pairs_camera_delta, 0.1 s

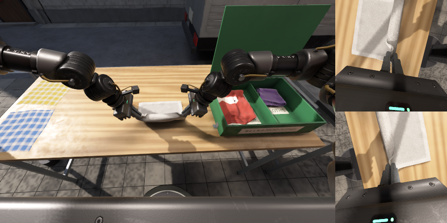R 80 10 583, -43 49 76, -4 -85 52, 3. L -135 18 576, 42 46 78, 5 85 -52, 6. Base. Head 0 52. Camera 1375, 0 -61 -79

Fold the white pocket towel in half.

R: position x=+0 y=+2 z=+0 rotation rx=-0.5 ry=+0.1 rz=+0.0 grip=-2 | L: position x=+0 y=+2 z=+0 rotation rx=-0.1 ry=+0.0 rz=+0.0 grip=+1 | base forward=+0 left=+0 turn_left=+0.0
